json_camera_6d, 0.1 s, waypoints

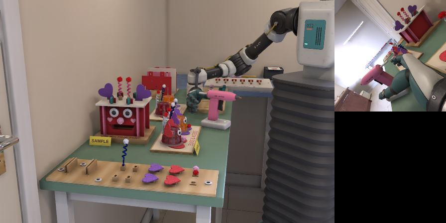R 158 -40 1426, 59 28 -76, -80 13 -58, 96, tips 15 -12 123, 21 105 124, 4 106 125, -12 107 121, -28 104 102. Base. Camera 434, 0 -96 -27
{"arm": {"position": [0.158, -0.040, 1.426], "rotation": [0.067, -0.951, -0.301, -0.803, 0.127, -0.582], "gripper": 0.096, "thumb": [0.015, -0.012, 0.123], "index": [0.021, 0.105, 0.124], "middle": [0.004, 0.106, 0.125], "ring": [-0.012, 0.107, 0.121], "little": [-0.028, 0.104, 0.102]}, "base": [0.000, 0.000, 0.000]}

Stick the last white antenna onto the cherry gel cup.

{"arm": {"position": [0.165, -0.034, 1.416], "rotation": [0.071, -0.949, -0.308, -0.805, 0.127, -0.579], "gripper": 0.089, "thumb": [0.015, -0.001, 0.125], "index": [0.021, 0.095, 0.126], "middle": [0.004, 0.096, 0.125], "ring": [-0.012, 0.097, 0.121], "little": [-0.028, 0.097, 0.106]}, "base": [0.000, 0.000, 0.001]}
